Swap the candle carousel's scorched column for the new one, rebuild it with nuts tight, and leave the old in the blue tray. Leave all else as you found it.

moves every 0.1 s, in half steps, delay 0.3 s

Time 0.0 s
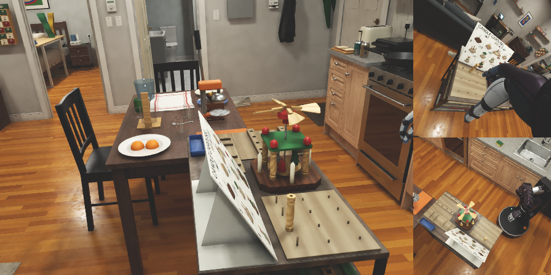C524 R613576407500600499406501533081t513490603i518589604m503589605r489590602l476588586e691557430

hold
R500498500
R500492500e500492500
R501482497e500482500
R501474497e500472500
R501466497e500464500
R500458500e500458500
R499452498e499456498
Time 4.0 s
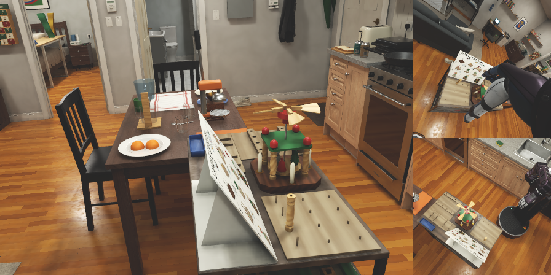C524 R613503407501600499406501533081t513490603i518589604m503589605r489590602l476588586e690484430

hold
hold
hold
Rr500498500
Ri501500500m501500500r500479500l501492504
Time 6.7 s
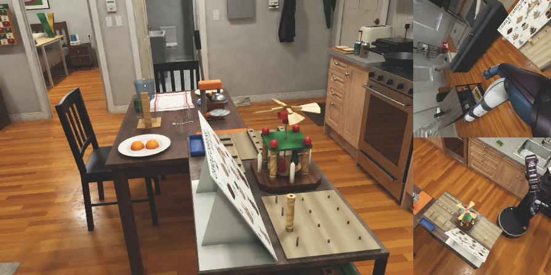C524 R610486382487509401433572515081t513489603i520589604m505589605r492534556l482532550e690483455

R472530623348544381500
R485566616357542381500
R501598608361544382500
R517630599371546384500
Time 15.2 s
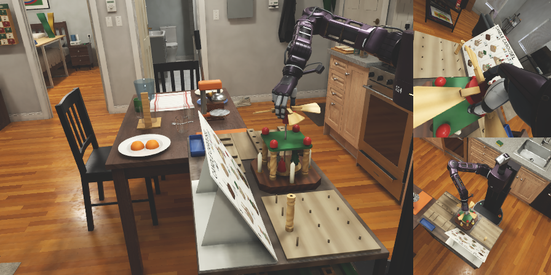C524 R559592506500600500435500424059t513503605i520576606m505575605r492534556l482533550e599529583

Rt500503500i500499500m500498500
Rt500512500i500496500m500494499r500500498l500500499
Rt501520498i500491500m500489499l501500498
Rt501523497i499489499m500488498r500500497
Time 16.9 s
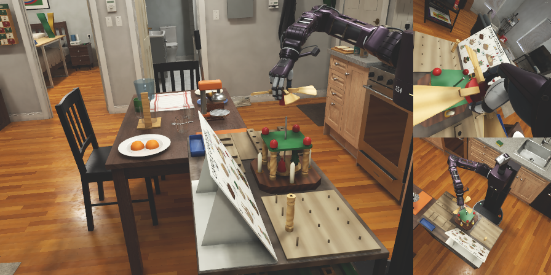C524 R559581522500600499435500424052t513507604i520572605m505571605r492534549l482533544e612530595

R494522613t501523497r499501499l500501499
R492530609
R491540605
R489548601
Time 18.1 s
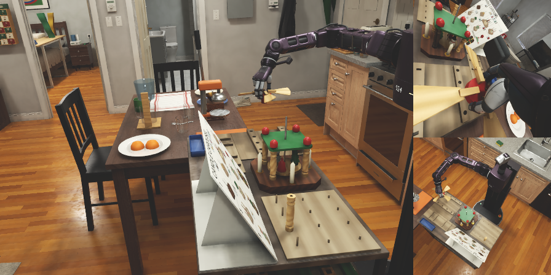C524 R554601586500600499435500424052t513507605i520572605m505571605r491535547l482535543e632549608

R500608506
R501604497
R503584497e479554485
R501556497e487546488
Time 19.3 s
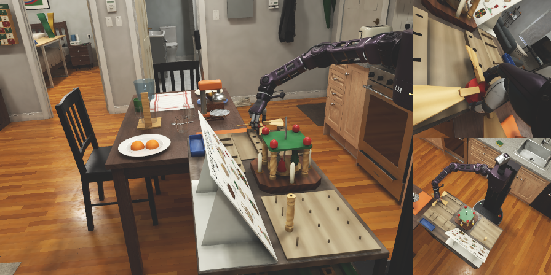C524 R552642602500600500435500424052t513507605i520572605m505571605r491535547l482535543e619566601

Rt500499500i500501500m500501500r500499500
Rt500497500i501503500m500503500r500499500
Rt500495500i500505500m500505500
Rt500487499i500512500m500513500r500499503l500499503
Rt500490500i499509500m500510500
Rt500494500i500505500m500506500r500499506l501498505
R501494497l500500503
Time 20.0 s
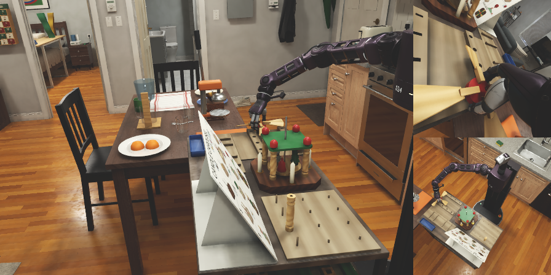C524 R552642601500600500435500424058t513504605i521575605m505574605r491535547l482535543e619566601

R501478497t499501500i500499500m500499500
R501458497r500500502l500500501
R501442491500504500500r500500502l500500501
R501436480501514497500
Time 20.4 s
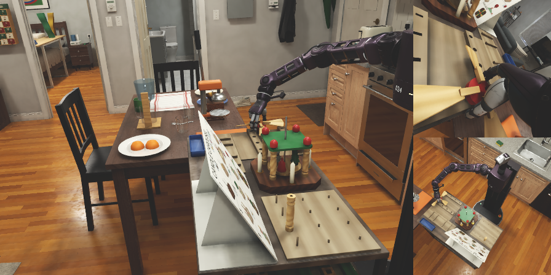C524 R552642601500600500435500424077t513494604i520584605m505584605r491534552l482533547e619566601

R498436453503532492500
R494436427504550488500l501500501
R492436411503560486500l501499501
R491440409503562486500
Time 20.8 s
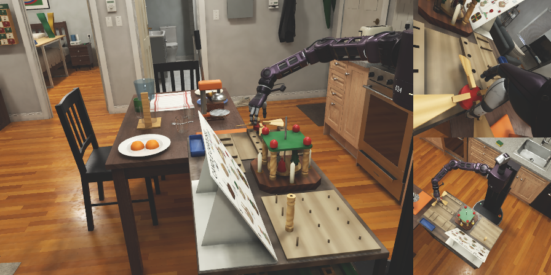C524 R552632600501600500432501426075t512495604i520583605m505583605r491534555l481534549e623560604

R491440409505564485500
R489438405505566485500
R488440406505570485500e449472475
R487440404504574488500e434464466
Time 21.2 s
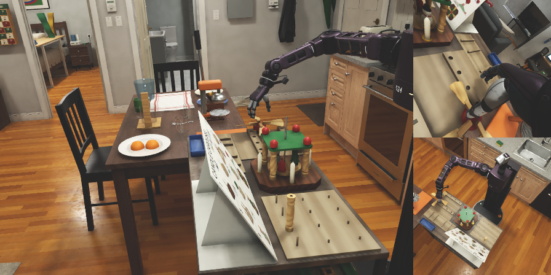C524 R551620584511599501411510456075t512495604i520583605m505583605r491534555l482533550e628553607

R488444401501580487500
R491454398499586487500e415452440
R491466393495596489500e409432420
R491472393494604491500e411412398
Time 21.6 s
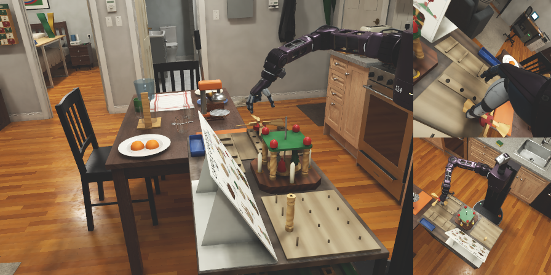C524 R549607565520598497402521503075t512495604i520583605m505583605r492534555l482533550e618548602

R495480396495610493500e421404379
R496484400495610493500e434408365
R496488405494610496500e448432368
R495492409495612498500e458458375
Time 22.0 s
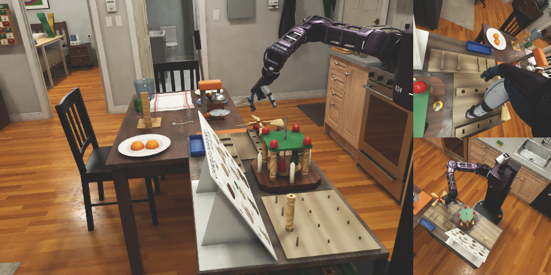C524 R547600544521596480425529560075t512495604i520583605m505583605r492534555l482533550e601535587

R501510433501608497500e467478386
R503528460507604497500e471502406
R503534481512588497500e476520436
R503530492510564498500e483518453
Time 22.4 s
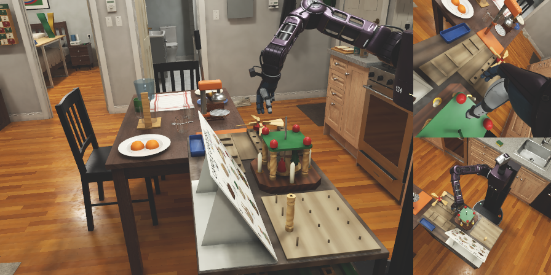C524 R545598524503594467490533594075t512495604i520583605m505583605r492534555l482533550e589520560

R503518497506534500500e494506468
R503506497502514499500
hold
R504498498
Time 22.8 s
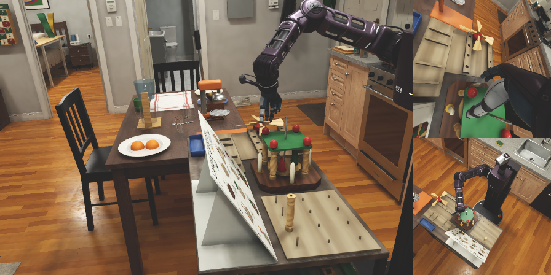C524 R545603519488596475544527586075t512495604i520583605m505583605r492534555l482533550e585522545

hold
hold
hold
hold
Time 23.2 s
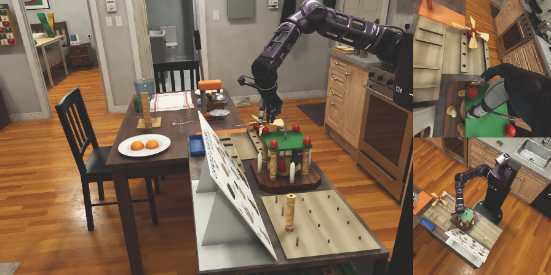C524 R545604519486597478553526581075t512495604i520583605m505583605r492534555l482533550e584522543

hold
R504498498
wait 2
R503514497t500504500i500497500m500497500
R503528497t500512500i500488500m500488500
R503534497t500512500m500488500
R501530497500498500500t500511500i500489500m500488500
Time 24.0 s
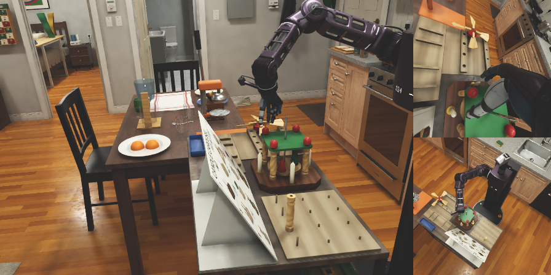C524 R545604519486597478552526581075t512495604i520583605m505583605r492534555l482533550e584522543

R501518497t500512500i500489500m500489500
R503506497t500504500i500498500m500498500
Rt501511499i499495499m500495499r500501498l500500499
Rt500503500i500497500m500497500r500500501l500500501
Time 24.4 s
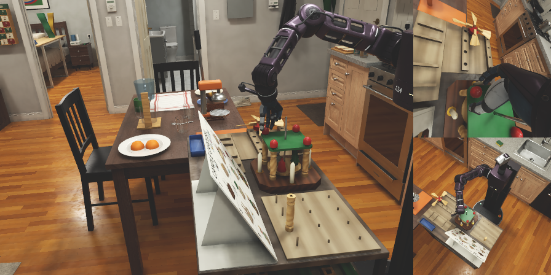C524 R545611518487597478552526581051t512507605i520571605m505571605r492534555l482533550e583526542

Rt500501500i500498500m500498500r500500501
Rt500509499i500494500m500494499r500500499l500500499
Rt500504500i500495500m500495500r500501500l501500500
Ri500495500r500500501
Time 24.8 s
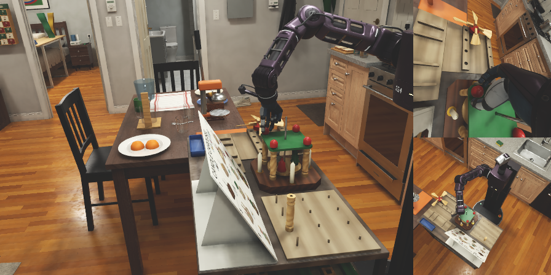C524 R545612518487597478552526582035t513517604i520564605m505564605r492534554l482533549e583526542

Rt500502501i500495500m500496501r500500501l500500501
Rt500503500i500495500m500496500
Rt500504500i500495500m500495500
Rt500500499i500499500m500495500
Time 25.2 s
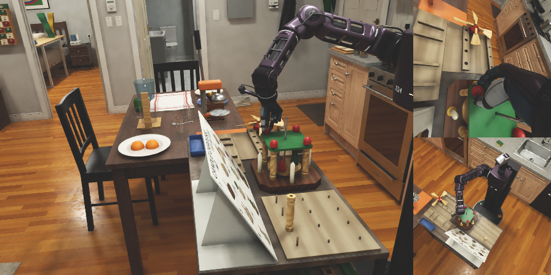C524 R545612518487597478552526582026t513521604i520559605m505559605r492534555l483533550e583526542

Rm500495500
Rt500507499i500496499m500498499
R501498497501488502500t501515497i499492498m500495497r500500497l500500498
R499498498501470502500t501516496i499491498m500495497l501500498
R499500498500450500500t501515496m500493497
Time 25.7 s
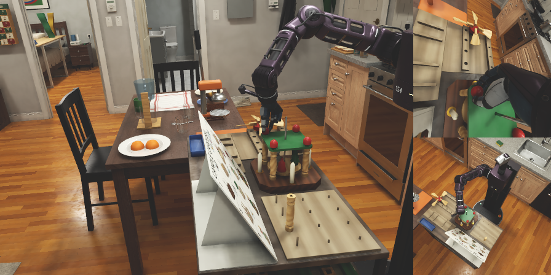C524 R545611518487597478552526582021t513521604i520556606m505554606r492534556l482533550e583526542

R500500500500434500500i499491498m500492497r500500498l501501498e506486509
R499500498500424500500t501515495i499490497r500500498l501500498
R499500498500420500500t501517494m500491496r500500498e506494526
R498500496500420500500t501518494r500500498l500500498e504504537
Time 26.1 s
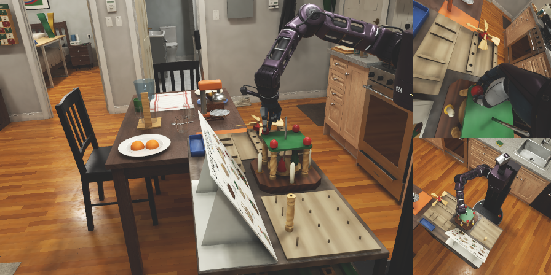C524 R545611518492597475531526592018t513524604i520555606m505555605r492534553l482533548e583525543

R498500496500426500500t502519493i498489496m499490495r500500498l500500498e503514544
R498500496500446500500t502520493r500500498
Rm500489495r500500498l500500498
Rm500490496r500501498
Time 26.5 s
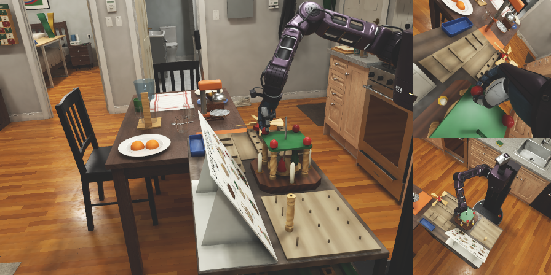C524 R545611519506597475477526594018t513524604i521554606m505555605r492534551l483533546e584524548

hold
R501500497500500500500
hold
R503500497
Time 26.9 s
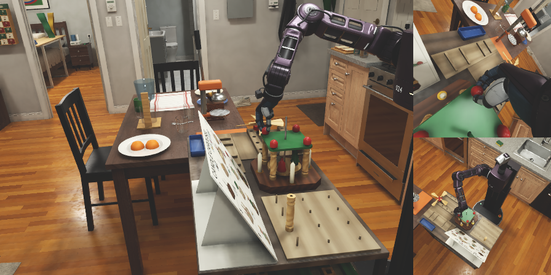C524 R545611519511597476462526589017t512524604i521554605m505554605r492534548l482533544e585525552

R503500497500496500500t503518494m500491497r499501499l500501499
R500500496500476500500t502515495i498491497m500493497e502506516
R500500496500448500500t502513497i498492498m500494498e504518537
R500500494500414500500t502511497i498493498r500501500l500501500e510530561
R500500494500390500500t501510497i498493498m501495498e515540574
R499502492500380500500t501509498e517550575
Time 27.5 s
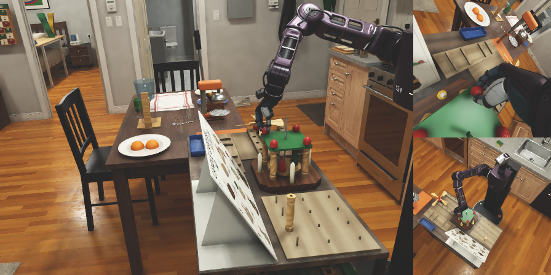C524 R545611519512597477456526586017t513524604i521554605m505554605r491535547l482534543e585525553

R501502491500378500500t501508498i499493498e521540567
R503500490500374500500m500496498e521524552
R505500491500376500500t501508498i499494499m500496499e518516538
R505502491499378498500e515518531
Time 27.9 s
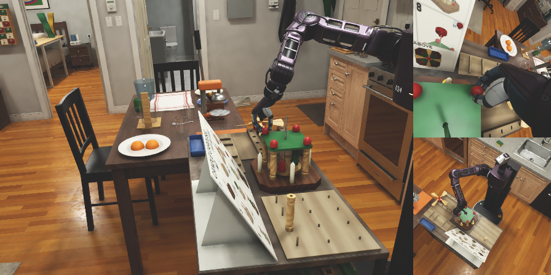C524 R544611519524597490411526538018t513524604i520555606m505554605r491536547l482535543e587532566

R506502493499380498500e506528519
R507502495500380500500i499494498e501536513
R507502495500382500500e494540502
R507502497499380498500e490536491
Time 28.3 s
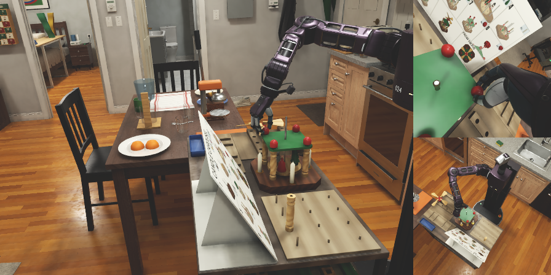C524 R544611518523596512413526457018t512524604i520554606m505554605r491536547l482535543e590537574

R508502499501378497500
R508502499501374497500e480526467
R509502501501374497500e476520458
R507502501501376497500e477496449
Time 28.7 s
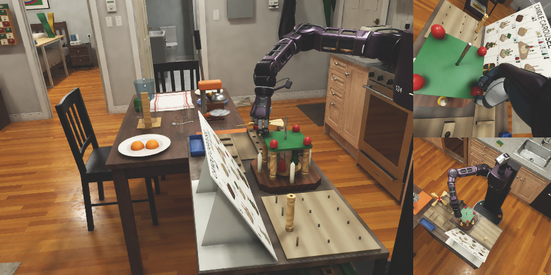C524 R544611518507597525473526407018t513523604i520554605m505554605r491536547l482535543e589543574

R507502501501376497500e474472435
R506502504502376499500e479454433
R504502505502376499500i499495499m500497499r500500501l501500501e482460434
R502502506502376499500t499508498e488456434
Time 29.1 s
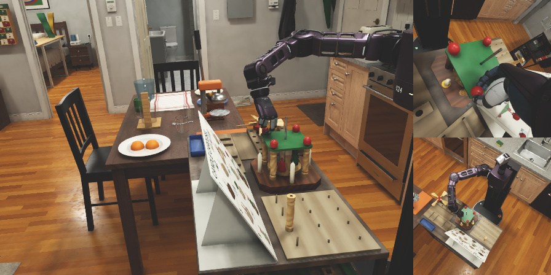C524 R545611518485597521554526420018t514523604i520554605m505554605r491536547l482535543e585547566

R502502504504378498500e491458435
R500502504504392498500e498464451
R499502503504414498500
R498502501502448499500e502490488
